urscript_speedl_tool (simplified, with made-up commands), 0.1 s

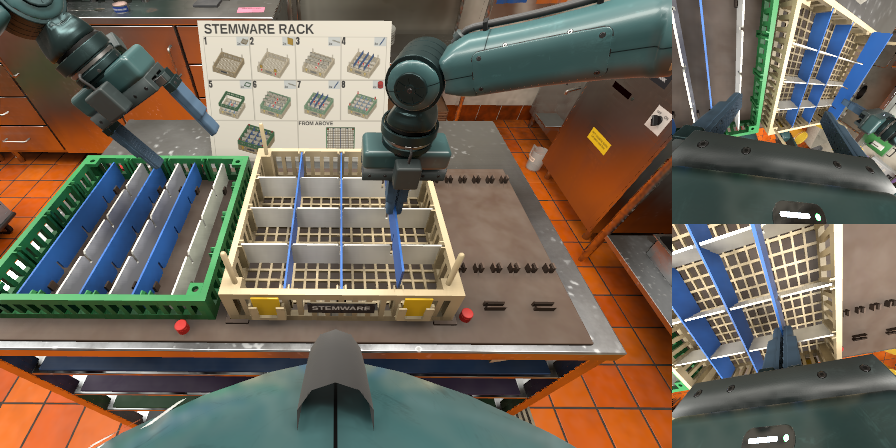R 91 367 370, 0 100 5, 100 0 -1, 2. L -230 284 416, 50 86 0, 86 -50 0, 110. Base. Head 0 48. Camera 503, 0 74 67, 100 0 0

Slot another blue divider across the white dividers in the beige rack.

right: speedl(in_tool([-0.012, -0.001, 0.014, 0.00, 0.00, 0.00]), a=5)
right: rq_move(255)
left: speedl(in_tool([0.000, 0.000, 0.000, 0.00, 0.00, 0.00]), a=5)
left: rq_move(0)
set_base([0.000, 0.000, 0.00])
set_head([0.00, 0.00])
